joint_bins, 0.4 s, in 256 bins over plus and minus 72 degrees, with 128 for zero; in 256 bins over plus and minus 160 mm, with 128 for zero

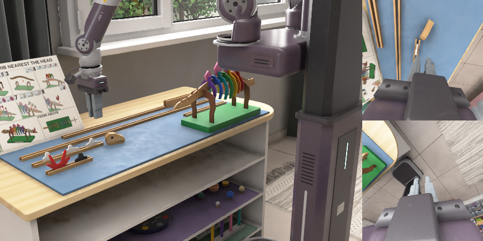R joints 71 -10 52 109 0 29 -44, 145 -439 1009, 0 0 -100, -47 -88 0, 16. L joints 32 46 35 68 2 32 -124, 436 419 864, -1 -2 -100, -100 0 1, 16. Torso joints 780. Base. Camera -695 1192 1280, 66 -68 -31, -72 -69 -2

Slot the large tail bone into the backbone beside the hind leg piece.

128 128 128 128 128 128 128 45 138 161 112 97 127 141 119 43 128 128 128 128
